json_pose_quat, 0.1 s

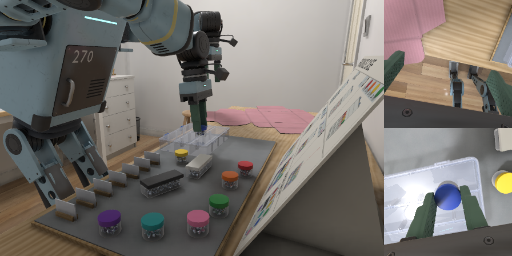R 514 -113 83, 12 -2 -99, -13 -99 1, 32. L 474 205 177, 6 -1 -100, -14 -99 0, 110. Base. Camera 698 -790 265, -28 92 -26, 96 29 0
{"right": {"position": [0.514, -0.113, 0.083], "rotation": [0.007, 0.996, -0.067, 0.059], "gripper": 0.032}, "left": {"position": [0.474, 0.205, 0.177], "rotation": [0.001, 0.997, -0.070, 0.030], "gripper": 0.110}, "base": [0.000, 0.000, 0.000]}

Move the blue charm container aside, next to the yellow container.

{"right": {"position": [0.473, -0.149, 0.083], "rotation": [0.008, 0.996, -0.067, 0.056], "gripper": 0.022}}
